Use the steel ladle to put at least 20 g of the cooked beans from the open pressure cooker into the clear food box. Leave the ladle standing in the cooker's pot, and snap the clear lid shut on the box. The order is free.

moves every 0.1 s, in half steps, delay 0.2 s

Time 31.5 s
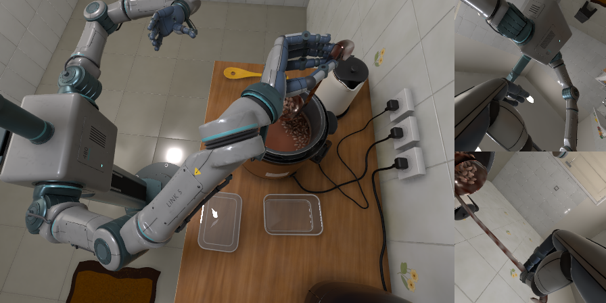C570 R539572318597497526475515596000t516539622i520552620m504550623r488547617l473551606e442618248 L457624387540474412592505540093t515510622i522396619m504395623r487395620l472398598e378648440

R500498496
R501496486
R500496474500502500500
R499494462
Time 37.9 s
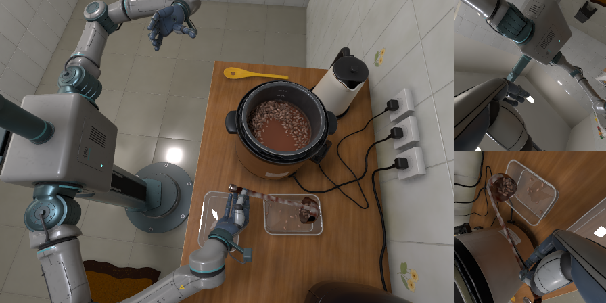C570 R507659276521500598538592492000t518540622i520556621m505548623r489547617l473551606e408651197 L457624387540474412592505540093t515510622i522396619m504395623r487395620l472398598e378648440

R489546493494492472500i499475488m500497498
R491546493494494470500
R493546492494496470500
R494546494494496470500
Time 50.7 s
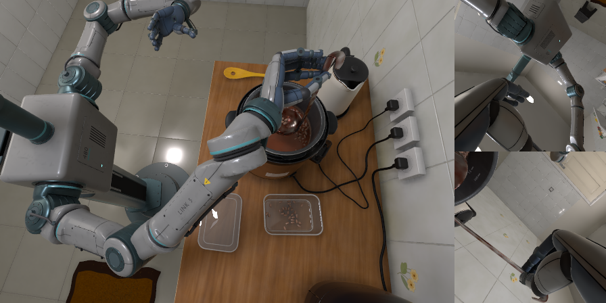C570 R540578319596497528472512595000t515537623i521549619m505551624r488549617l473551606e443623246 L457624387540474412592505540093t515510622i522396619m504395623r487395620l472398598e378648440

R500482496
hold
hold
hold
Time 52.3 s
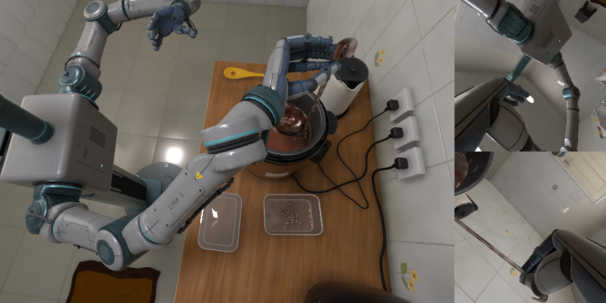C570 R540572317596496526475514596000t515537623i521549619m505551624r488549618l473551606e442619248 L457624387540474412592505540093t515510622i522396619m504395623r487395620l472398598e378648440

Rm500491495r501496498
hold
hold
hold
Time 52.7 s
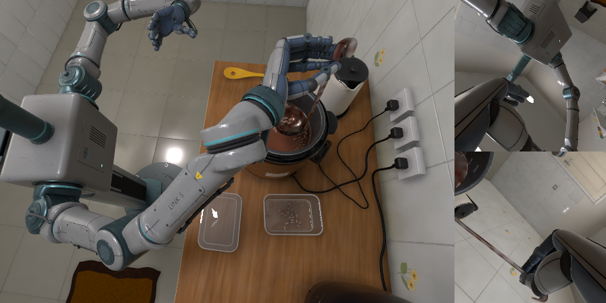C570 R540572317596496526475514596000t515537623i521549619m505551624r488549618l473551606e442619248 L457624387540474412592505540093t515510622i522396619m504395623r487395620l472398598e378648440

hold
hold
hold
hold
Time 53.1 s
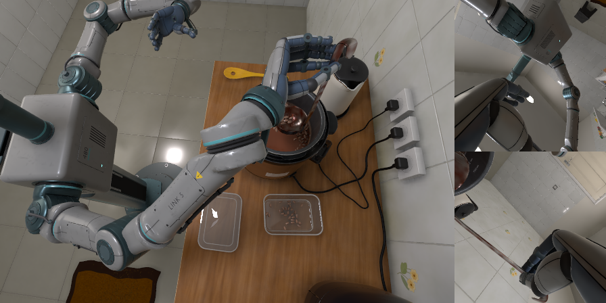C570 R540572317596496526475514596000t515537623i521549619m505551624r488549617l473551606e442619248 L457624387540474412592505540093t515510622i522396619m504395623r487395620l472398598e378648440

hold
hold
hold
hold
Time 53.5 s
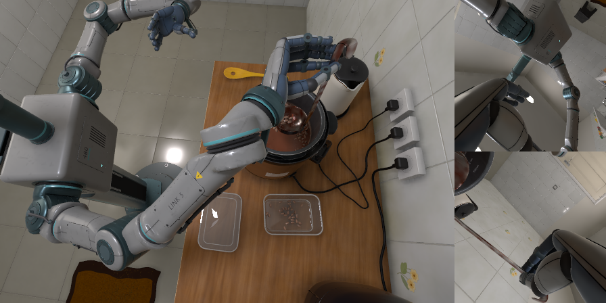C570 R540572317596496526475514596000t515537623i521549619m505551624r488549617l473551606e442619248 L457624387540474412592505540093t515510622i522396619m504395623r487395620l472398598e378648440

hold
hold
hold
hold
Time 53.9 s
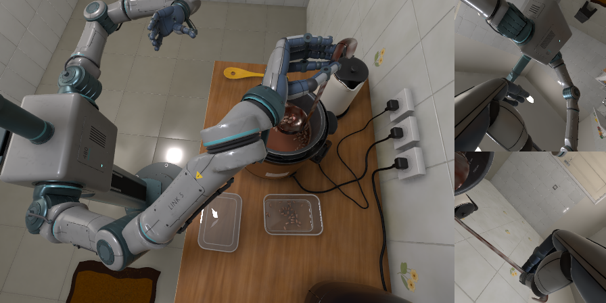C570 R540572317596496526475514596000t515537623i521549619m505551624r488549617l473551606e442619248 L457624387540474412592505540093t515510622i522396619m504395623r487395620l472398598e378648440

hold
Rt509538477r501497499
R500500496
R499498488
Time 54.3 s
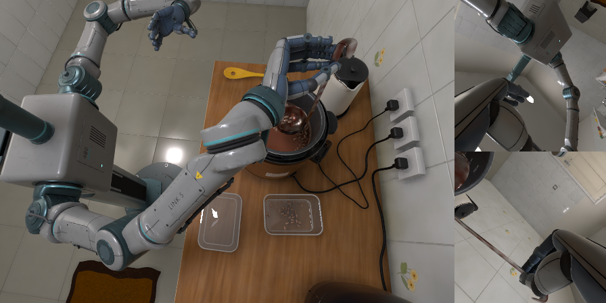C570 R540572317596496526475514596000t515537623i521549619m505551624r488549617l473551606e442619248 L457624387540474412592505540093t515510622i522396619m504395623r487395620l472398598e378648440

R500496478502502502500
R502494468506502502500
R501494460506502502500
R503494456506502502500
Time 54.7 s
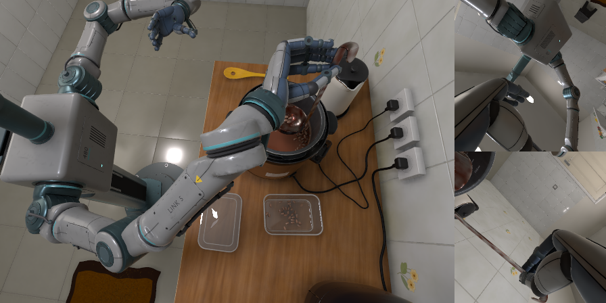C570 R540572314597496525475513596000t516537623i521549619m505551624r489549618l473551606e442620246 L457624387540474412592505540093t515510622i522396619m504395623r487395620l472398598e378648440

R503494454
R502494450502500502500
R504494440
R503494432500502500500
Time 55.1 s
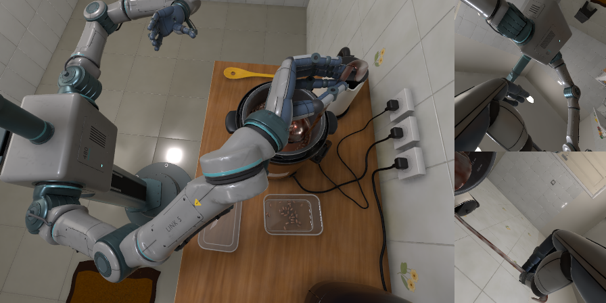C570 R540571304597496524476509597000t516537623i521549619m505551624r489549618l473551606e441621241 L457624387540474412592505540093t515510622i522396619m504395623r487395620l472398598e378648440

R504494423
R504494423
R506496423498500500500
R507502427496500498500
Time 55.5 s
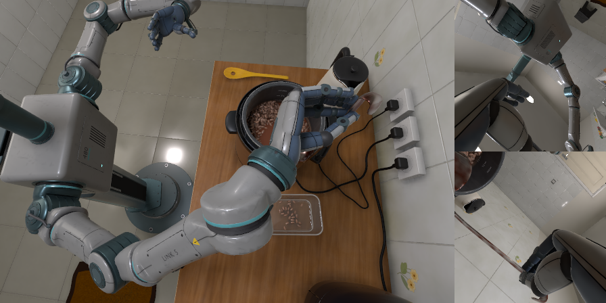C570 R542570289597497523477509597000t516537623i521549619m505551624r489549618l473551606e439621237 L457624387540474412592504540093t515510622i522396619m504395623r487395620l472398598e378648440

R507512437494498498500
R512532451488496497500
R518552467484492495500
R521570480482490495500
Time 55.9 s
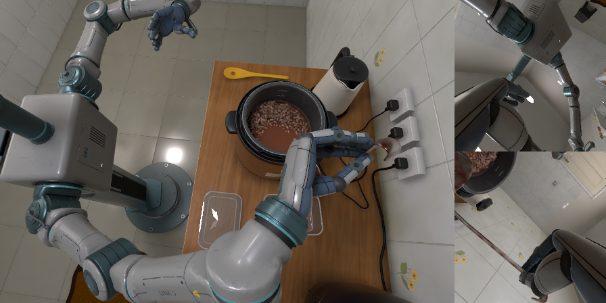C570 R543571275597496524476511596000t516537623i521549619m505551624r489549618l473551606e438620235 L457624387540474412592504540093t515510622i522396619m504395623r487395620l472398598e378648440

R521580490479488493500
R521586492477486494500
R518584493477486494500
R512578499475486492500
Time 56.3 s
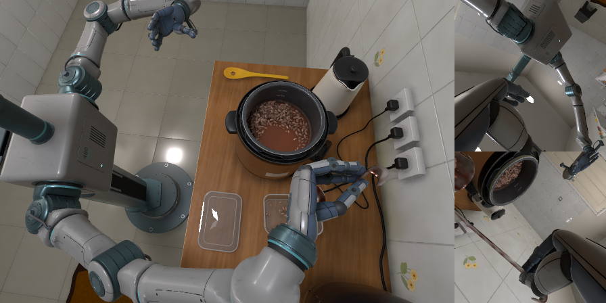C570 R548587270594495533469528591000t516538623i521550619m505551624r489548618l473551606e440626234 L457624387540475412592505540093t515510622i522396619m504395623r487395620l472398598e378648440

R502568504475484490500
R491554513475482488500t507537478i499483492m500492496r500499500
R481546519475482484500
R474540522473480482500
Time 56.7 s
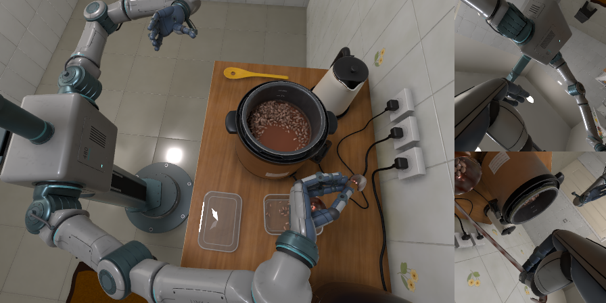C570 R549603271589495544462546580000t517538623i521551620m505550624r489547617l473551606e441630233 L457624387540475412592505540093t515510622i522396619m504395623r487395620l472398598e378648440

R472536522473480484500t505535479i499480490m500493496
R472534524473480482500
R472536524473480482500m501495498r499500500
R472534522475480484500t503534480m501497499
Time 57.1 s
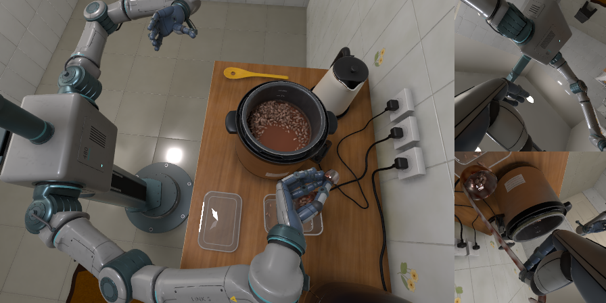C570 R543612276581494558460566563000t518540622i521554621m503549623r489547617l473551606e439635227 L457624387539475412592504540093t515510622i522396619m504395623r487395620l472398598e378648440

R472532522475480482500
R470536522474480480500t502534480m500494497
R467536516474480480500
R465538509476478480500
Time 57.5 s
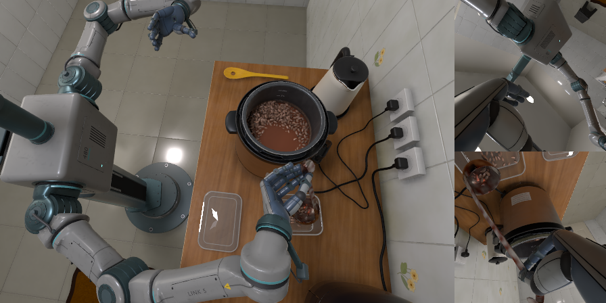C570 R537620281571495571463582543000t519540622i521554621m504550624r488547617l473551606e437637223 L457624387539474412592505540093t515510622i522396619m504395623r487395620l472398598e378648440

R462538503480476477500t501533481i498477489m501497499
R460542499482476477500
R460540497482476477500
R460542495482476477500t499532480i498476488
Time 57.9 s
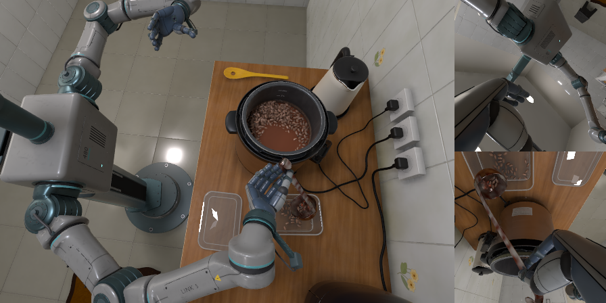C570 R528629283557497582472593523000t520540622i521555621m503549623r488547617l473551606e432641216 L457624387540474412592505540093t515510622i522396619m504395623r487395620l472398598e378648440

R462538497484478477500
R468532498487480481500
R476522498491486485500t498532481i498475488
R488512499495492492500
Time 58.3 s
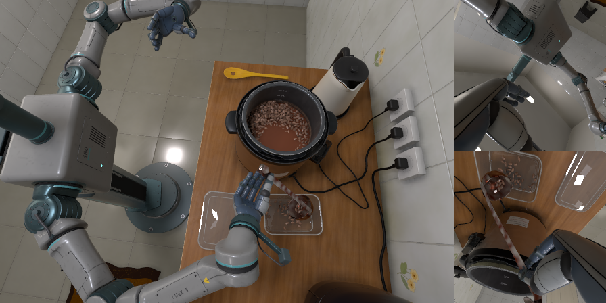C570 R519637283542498591486599508000t520541622i521556621m504548623r488547617l473551606e427645210 L457624387540474412592504540093t515510622i522396619m504395623r487395620l472398598e378648440

hold
Rt497531482
hold
hold
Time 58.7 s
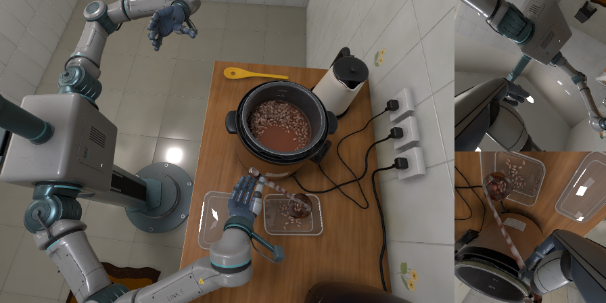C570 R517640283537499593490599505000t520541622i521556621m504548623r488547617l473551606e426646209 L457624387540474412592504540093t515510622i522396619m504395623r487395620l472398598e378648440

Rt496531482
hold
hold
Rt495531482
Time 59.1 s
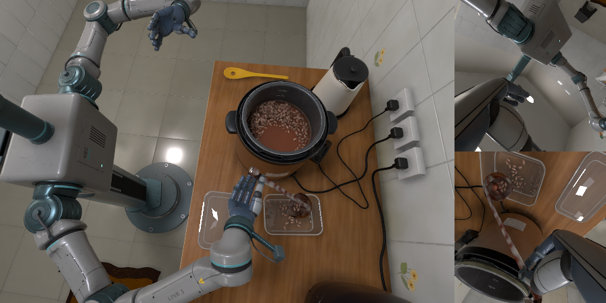C570 R517640283537499593490599505000t519541622i521556621m504548623r488547617l473551606e426646209 L457624387540474412592504540093t515510622i522396619m504395623r487395620l472398598e378648440

hold
hold
hold
hold
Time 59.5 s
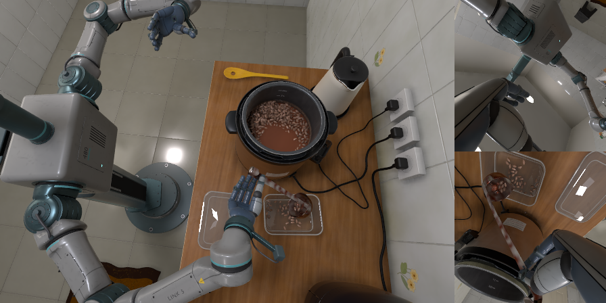C570 R517640283538499593490599505000t519541622i521556621m504548623r488547617l473551606e426646209 L457624387540474412592505540093t515510622i522396619m504395623r487395620l472398598e378648440

Rt494531482
hold
hold
hold
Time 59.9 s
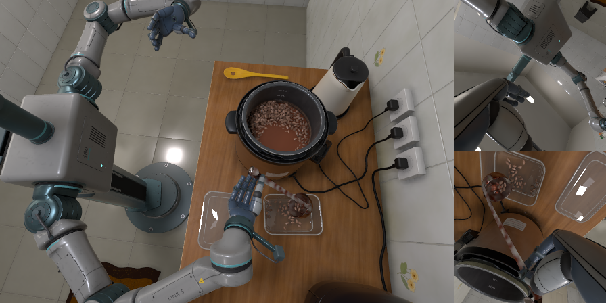C570 R517640283538499593490599505000t519541622i521556621m504548623r488547617l473551606e426646209 L457624387540474412592505540093t515510622i522396619m504395623r487395620l472398598e378648440

hold
hold
hold
R497508490495498490500
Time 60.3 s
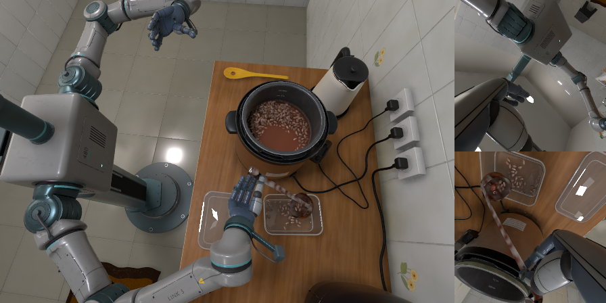C570 R517640283538499593490599505000t519541622i521556621m504549623r488547617l473551606e426646209 L457624387540474412592505540093t515510622i522396619m504395623r487395620l472398598e378648440

R495518480493494480500t494532481m501498499
R488528475490490475500
R484536475488490473500
R481540481490490471500
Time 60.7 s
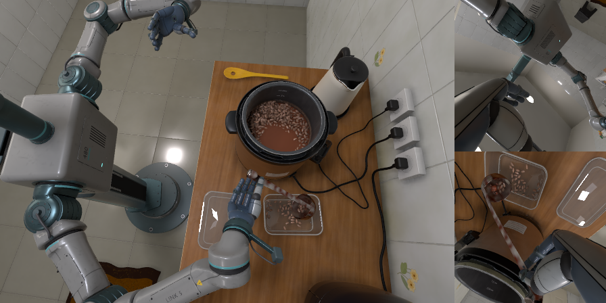C570 R516642280535499594499600501000t518541622i521556621m504549623r488547617l473551606e422647206 L457624387540474412592505540093t515510622i522396619m504395623r487395620l472398598e378648440

R479542486492488471500
R477542488492488471500
R475544490490490471500
R475544490492490473500
